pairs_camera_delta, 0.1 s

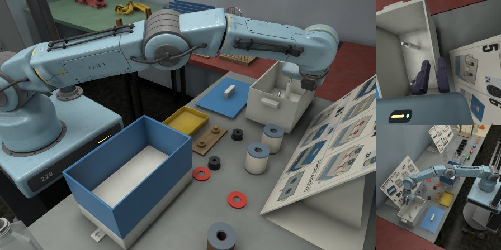R 356 -112 752, 38 30 87, 80 36 -47, 17. Camera 516, -2 -78 -63

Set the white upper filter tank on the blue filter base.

position x=+3 y=+3 z=+14 rotation rx=+0.0 ry=+0.1 rz=+0.0
